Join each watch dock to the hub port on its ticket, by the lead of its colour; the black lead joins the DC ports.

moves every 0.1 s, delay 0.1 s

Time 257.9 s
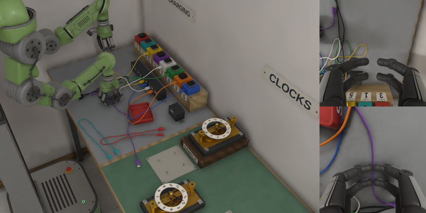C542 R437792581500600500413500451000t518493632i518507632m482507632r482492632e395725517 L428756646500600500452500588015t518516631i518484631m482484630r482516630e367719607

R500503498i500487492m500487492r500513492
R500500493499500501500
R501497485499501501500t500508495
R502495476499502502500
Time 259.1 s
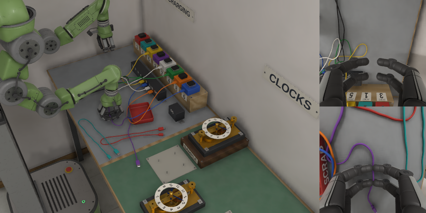C542 R440789546486599495408485463000t518493631i518507631m482507631r482493631e386722503 L428757646500600500452500588015t518516631i518484631m482484630r482516630e367719607

R502502466498503504500
R502502475498502503500
R501502484498502502500
R500501492
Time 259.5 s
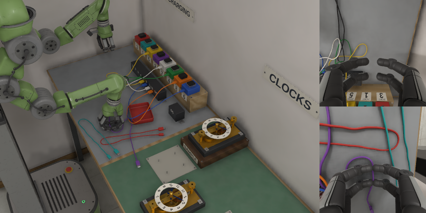C542 R440790533480598494408479467000t518493631i518507631m482507631r482493631e385722502 L428756646500600500452500588015t518516631i518484631m482484630r482516630e367719607

R499500497
hold
hold
hold
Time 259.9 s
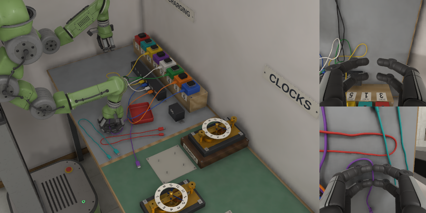C542 R440790532480598493408479468000t518493631i518507631m482507631r482493631e384722501 L428756646500600500452500588015t518516631i518484631m482484630r482516630e367719607

hold
R500500500
R501500501
hold
hold
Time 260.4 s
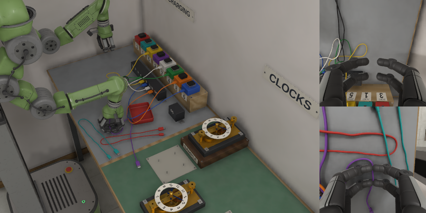C542 R441790532480598493408479468000t518493631i518507631m482507631r482493631e385722502 L428756646500600500452500588015t518516631i518484631m482484630r482516630e367719607

hold
hold
Rt500507496i500489494m500489494r500510494
R499500499t500500498i500497497m500497497r500503497
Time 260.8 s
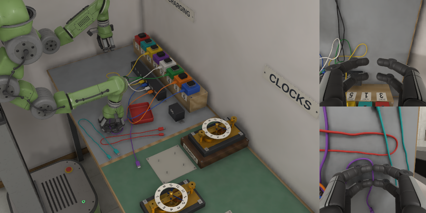C542 R441790532480598493408479468000t518493631i518507631m482507631r482493631e385722502 L428756646500600500452500588015t518516631i518484631m482484630r482516630e367719607

Rt500493499i500506499m500506499r500494499
Rt500491499i500509499m500509499r500491499
Rt500491500i500510500m500510500r500490500
Rt500496500i500506500
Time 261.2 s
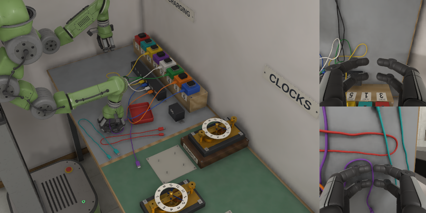C542 R441790532480598493408479468010t518486630i518512630m482512630r482487630e385722502 L428756646500600500452500588015t518516631i518484631m482484630r482516630e367719607

Ri500502500m500503500r500498500
hold
Rm500499500r500501500
hold
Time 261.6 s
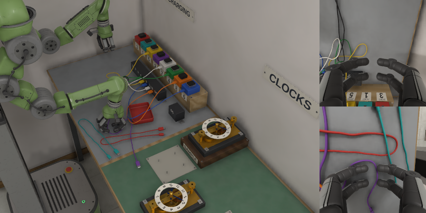C542 R441790532480598493408479468016t518484630i518516630m482517630r482483630e385722502 L428756646500600500452500588015t518516631i518484631m482484630r482516630e367719607

R499498500
hold
R499493500
R499483501500501499500
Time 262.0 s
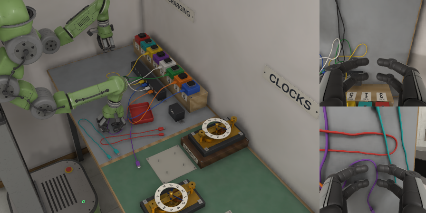C542 R441790532480598493408479468016t518484630i518516630m482516630r482484630e385721502 L428756646500600500452500588015t518516631i518484631m482484630r482516630e367719607

R496475510500507498500
R490472525498516497500
R485478542497525496500
R481489556495533495500
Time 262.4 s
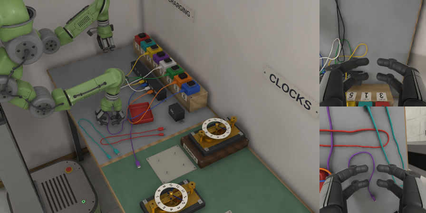C542 R438779540483598494403482484016t518484630i518516630m482516630r482484630e385720502 L428756646500600500452500588015t518516631i518484631m482484630r482516630e367719607

R479497564494538495500
R479500567494539496500
R478500567494539497500
R478499568493539498500
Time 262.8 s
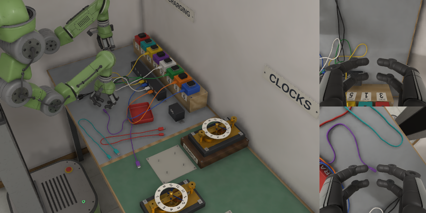C542 R430778567487599492408491538016t518484630i518516630m482516630r482484630e393724513 L428757646499600500452500588015t518516631i518484631m482484630r482516630e367719607

R480499566493537499500
R483499560494533501500
R486499548495527501500
R491498533497519501500
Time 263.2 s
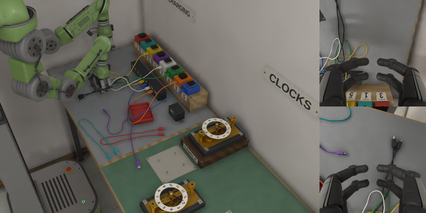C542 R422778594483598489439499579016t518484630i518516630m482516630r482484630e400723534 L428757646500600500452500588015t518516631i518484631m482484630r482516630e367719607

R495499519499511501500
R498499507
R499499501501501500500
hold
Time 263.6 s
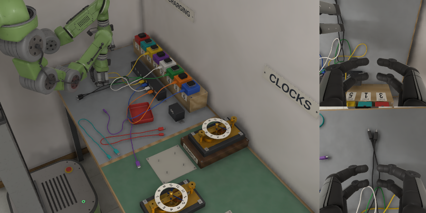C542 R420778602481597488451501587016t518484630i518516630m482516630r482484630e401722538 L428757646500600500452500588015t518516631i518484631m482484630r482516630e367719607

hold
hold
R501504498
R502509498
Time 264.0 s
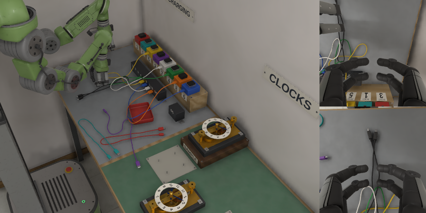C542 R420779601481597489451500587016t518484630i518516630m482516630r482484630e401722538 L428757646500600500452500588015t518516631i518484631m482484630r482516630e367719607

R502515498501501500500
R503520497
R502521497
R501519498
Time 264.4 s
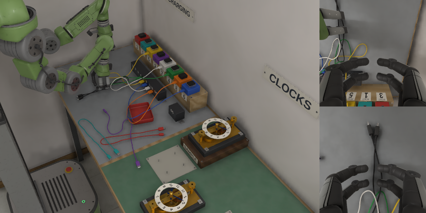C542 R421787601480597489452500588016t518484630i518516630m482516630r482484630e401724537 L428757646500600500452500588015t518516631i518484631m482484630r482516630e367719607

R500513499
R500507498
R500503499
hold
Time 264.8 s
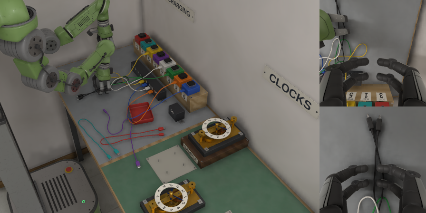C542 R422791601480598490452500588016t518484630i518516630m482516630r482484630e401725537 L428757646500600500452500588015t518516631i518484631m482484630r482516630e367719607

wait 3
Rm500501501
R499500498r500500501
hold
hold
R499501498499499501500t500502500i500498500m500498500r500502500
Rt500505500i500495500m500495500r500505500
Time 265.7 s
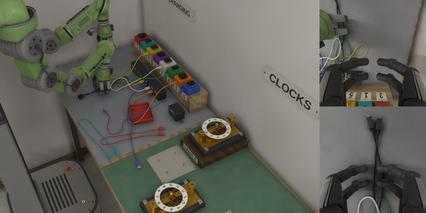C542 R422791601480597489451500587016t518484630i518516630m482516630r482484630e401725537 L428757646500600500452500588015t518516631i518484631m482484630r482516630e367719607

hold
Rt500504500i500495500m500495500r500505500
Rt500503500i500495500m500495500r500505500
Rt500503500i500495500m500495500r500504500
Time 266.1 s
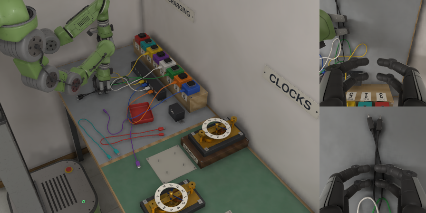C542 R421791601480597489451500587005t518490630i518510630m482511630r482490630e401725538 L428757646500600500452500588015t518516631i518484631m482484630r482516630e367719607

R499501499t500503500i500495500r500504500
Rt500504500i500495500m500496500r500504500
Rt500504500i500495500m500496500r500504500
Rt500504500i500495500m500495500r500505500
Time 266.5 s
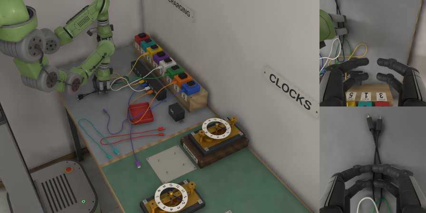C542 R421791601480597489451500587000t518493631i518506631m482508631r482493631e401725538 L428757646500600500452500588015t518516631i518484631m482484630r482516630e367719607

Rt500505500i500494499m500495500r500505500
Rt500505499m500499500
Rt500506498r500501499
R499502498t500503497i500494496m500496498r500504498
R499496498t500505496i500491494m500492496r500507496
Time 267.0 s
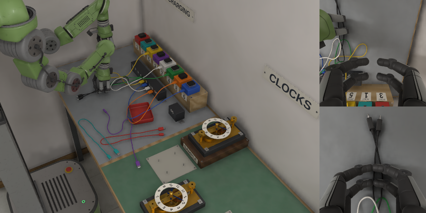C542 R421791601480597489451500587000t518494633i518506633m482508631r482493631e401725538 L428757646500600500452500588015t518516631i518484631m482484630r482516630e367719607

R500488497t500507494i500487491m500489494r500511494
R502478495500499500500t500509494i500486491m500488493r500512493
R504473489500497500500m500488493
R509475478500494500500
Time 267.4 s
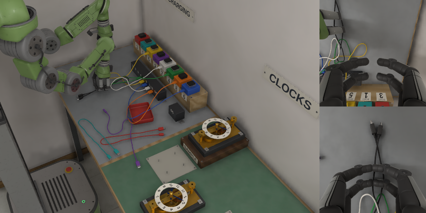C542 R422783599480597489449500586000t518495631i518505632m482507631r482494631e401724536 L428757646500600500452500588015t518516631i518484631m482484630r482516630e367719607

R513482467500490500500
R517492462500488501500
R519501460499488501500
R520511462499489500500
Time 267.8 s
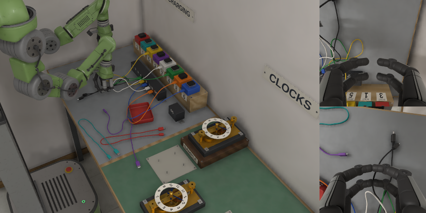C542 R429779583482597486436499577000t518495631i518505632m482507631r482494631e400724527 L428756646500600500452500588015t518516631i518484631m482484630r482516630e367719607

R519518466499490499500
R516519471499491499500
R513516476499492500500
R509512482500494500500
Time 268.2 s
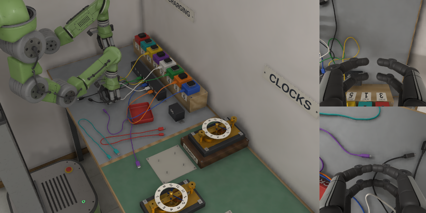C542 R436786571484597483426499568000t518495631i518505632m482507631r482494631e399726520 L428757646500600500452500588015t518516631i518484631m482484630r482516630e367719607

R506509488500496500500
R503504494
R501500498
hold
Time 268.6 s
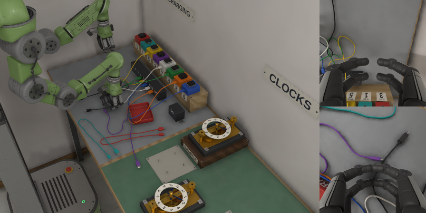C542 R438789568484597483424499565000t518495631i518505632m482507631r482494631e399727519 L428757646500600500452500588015t518516631i518484631m482484630r482516630e367719607

hold
hold
hold
hold
hold
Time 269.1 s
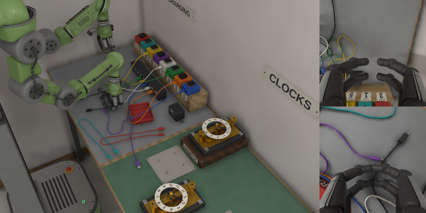C542 R438789568484597483424499565000t518495631i518505632m482507631r482494631e399727519 L428757646500600500452500588015t518516631i518484631m482484630r482516630e367719607

hold
hold
hold
hold
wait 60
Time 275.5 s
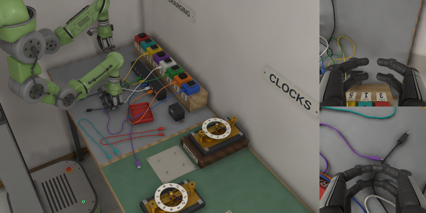C542 R438789568484597483424499565000t518494631i518505632m482507631r482494631e399727519 L428757646500600500452500588015t518516631i518484631m482484630r482516630e367719607

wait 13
Rt500507495i500487492
Rt500502497i500494495m500495496r500505496
Rt500494499i500505498m500504499r500496499
Rt500490500i500511499m500508500r500491500
Rt500491500m500509500r500490500
hold
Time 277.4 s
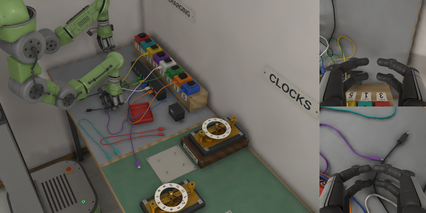C542 R438789568484597483424499565011t518486631i518513631m482513630r482487630e399727519 L428757646500600500452500588015t518516631i518484631m482484630r482516630e367719607

Rm500503500
Rr500499500
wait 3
R499498499
R499495499
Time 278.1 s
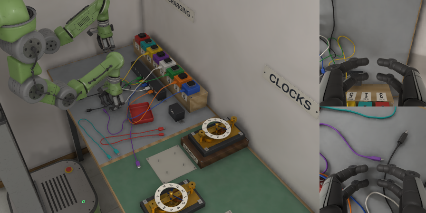C542 R438789568484597483424499565016t518484631i518516631m482516630r482484630e399727519 L428757646500600500452500588015t518516631i518484631m482484630r482516630e367719607

R499487499
R499478499500497499500
R496473497501486499500
R493474495502474499500
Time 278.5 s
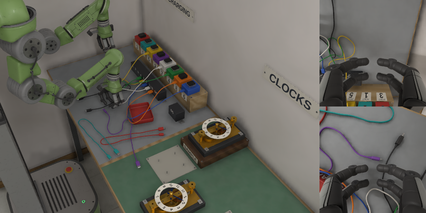C542 R438782568486597483421500562016t518484631i518516631m482516630r482484630e398724518 L428757646500600500452500588015t518516631i518484631m482484630r482516630e367719607

R490485493503462499500
R489497492504454499500
R489502493504451499500
R489502495505451500500
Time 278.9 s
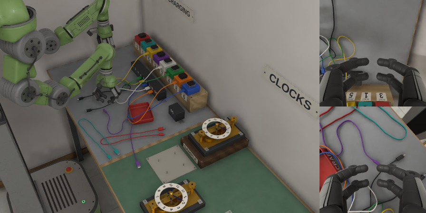C542 R434777565498599483400499507016t518484631i518516631m482516630r482484630e391722511 L428756646500600500452500588015t518516631i518484631m482484630r482516630e367719607

R489502496505451501500
R489502497504451502500
R488502499504451502500
R487501500504452503500
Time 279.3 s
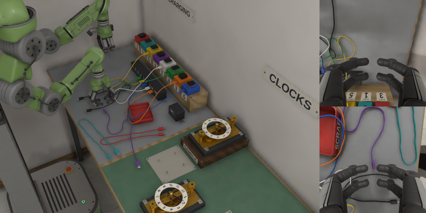C542 R430778564506599492421500438016t518484631i518516631m482516630r482484630e385722503 L428757646500600500452500588015t518516631i518484631m482484630r482516630e367719607

R486502501503452504500
R485502501502453504500
R486502501501457504500
R488502501501464503500
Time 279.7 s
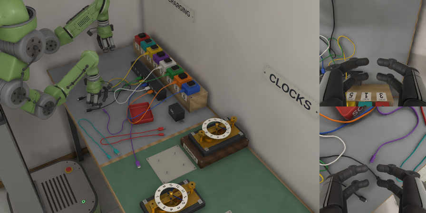C542 R424779565504600499480500402016t518484631i518516631m482516630r482484630e383721499 L428756646500600500452500588015t518516631i518484631m482484630r482516630e367719607

R490505501500475503500
R494506501500485502500
R497504500500493501500
hold
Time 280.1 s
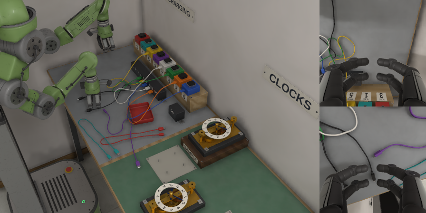C542 R421781566500600500513500401016t518484631i518516631m482516630r482484630e383720498 L428756646500600500452500588015t518516631i518484631m482484630r482516630e367719607

R499500499
hold
hold
R500503500500497500500
R499508501500494500500
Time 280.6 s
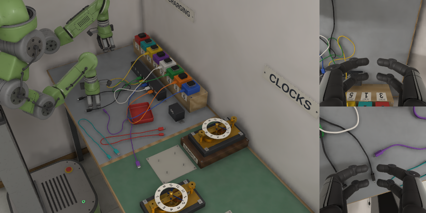C542 R421781566500600500514500401016t518484631i518516631m482516630r482484630e383720498 L428756646500600500452500588015t518516631i518484631m482484630r482516630e367719607

R499513502501492500500
R499517502501490500500
R499518501500492499500
R499515501500495499500
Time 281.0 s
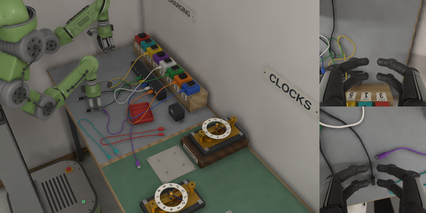C542 R421788567500600500527500404016t518484631i518516631m482516630r482484630e383722499 L428757646500600500452500588015t518516631i518484631m482484630r482516630e367719607

R499511500
R499506499
R500502499
R500501499
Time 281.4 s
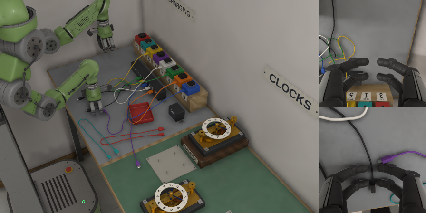C542 R420792567500600500530500404016t518484631i518516631m482516630r482484630e383723499 L428756646500600500452500588015t518516631i518484631m482484630r482516630e367719607

hold
hold
Rt500506500i500495500m500495500r500505500
hold
Ri500495500r500505500
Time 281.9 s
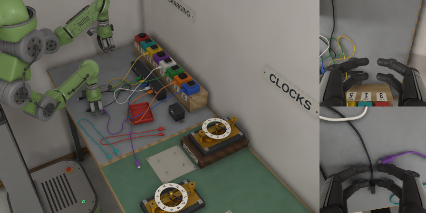C542 R420792567500600500530500404009t518488631i518513631m482513630r482487630e383723499 L428757646500600500452500588015t518516631i518484631m482484630r482516630e367719607

Rt500503500i500495500m500495500r500505500
Rt500503500i500495500m500495500r500505500
Rt500503500i500495500m500495500r500505500
Rt500504500i500495500m500500501r500501500
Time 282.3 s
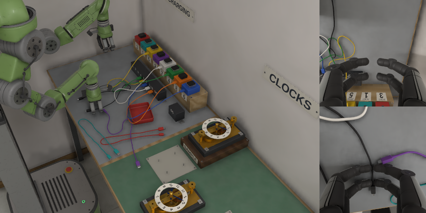C542 R420792567500600500530500404000t518492631i518508631m482509631r482491631e383723499 L428756646500600500452500588015t518516631i518484631m482484630r482516630e367719607

Rt500504500i500495500m500501500
Rt500504500i500495500r500499500
Rt500503499i500497499
Rt500510493i500485490m500485491r500515491
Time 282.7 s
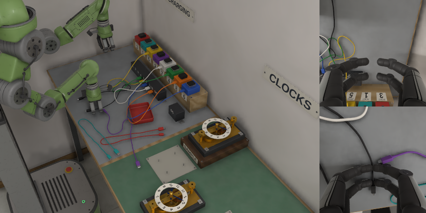C542 R420792567501600500530500404000t518493632i518507632m482510631r482490631e383723499 L428756646500600500452500588015t518516631i518484631m482484630r482516630e367719607

Rt500518484i500473476m500472478r500527478
Rt500524477i500466464m500467468r500533468
Rt500523480i500467468m500469473r500531472
Rt500523480m500469473
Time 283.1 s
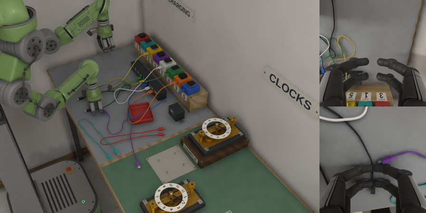C542 R421792567501600500530500404000t518494631i518506631m482507629r482493629e383723499 L428757646500600500452500588015t518516631i518484631m482484630r482516630e367719607

Rt500523479i500467467m500469472r500531471
Rm500468471r500532470
Rt500524478i500466465m500468470
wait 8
R500495500
R501485502
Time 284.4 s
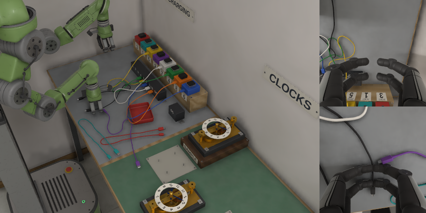C542 R420792567500600500530500404000t518494631i518506631m482507629r482493629e383723499 L428756646500600500452500588015t518516631i518484631m482484630r482516630e367719607

R505472504500505500500
R510461504500515500500
R515462503500528501500
R518473501500541501500
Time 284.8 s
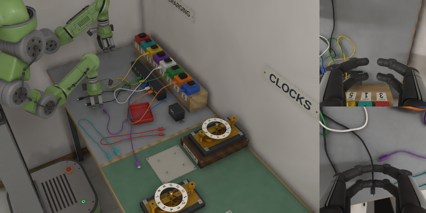C542 R424779568500600501515501401000t518494631i518506631m482507629r482493629e385720502 L428756646500600500452500588015t518516631i518484631m482484630r482516630e367719607

R520481499499548500500
R520483499499550500500
R519484499500551500500
R517485499500550500500
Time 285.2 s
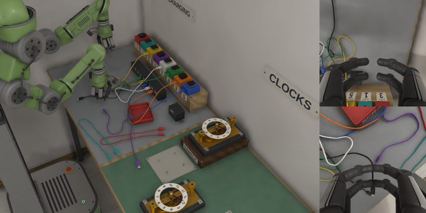C542 R432770568500600500446500416000t518494631i518506631m482507629r482493629e388720507 L428757646500600500452500588015t518516631i518484631m482484630r482516630e367719607

R518486501499550500500
R522489502498550500500
R527494504498550499500
R532498505497550499500
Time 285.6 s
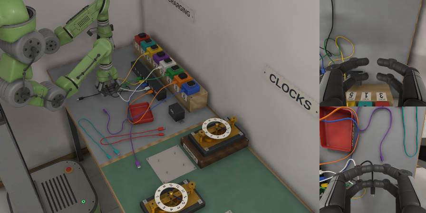C542 R441765569499600499403499475000t518494631i518506631m482507629r482493629e395720513 L428756646500600500452500588015t518516631i518484631m482484630r482516630e367719607

R537501506496550500500
R542505508496550501500
R547509510496550502500
R549514511496549502500
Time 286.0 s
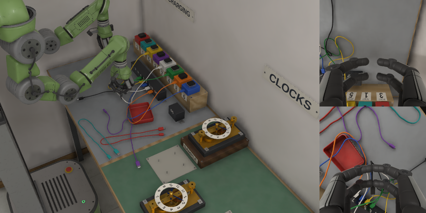C542 R459767572495600494412499548000t518494631i518506631m482507629r482493629e409720525 L428756646500600500452500588015t518516631i518484631m482484630r482516630e367719607

R543522511497541502500
R533532509498528501500
R520534506500515500500
R509528504501506499500
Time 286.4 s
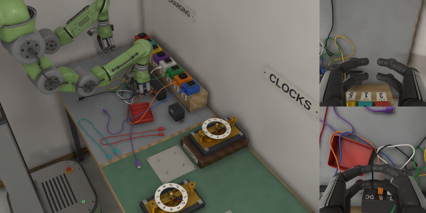C542 R476778576488599493449500586000t518494631i518506631m482507629r482493629e423718533 L429757646500600500452500588015t518516631i518484631m482484630r482516630e367719607

R503518502
R500508500
hold
hold
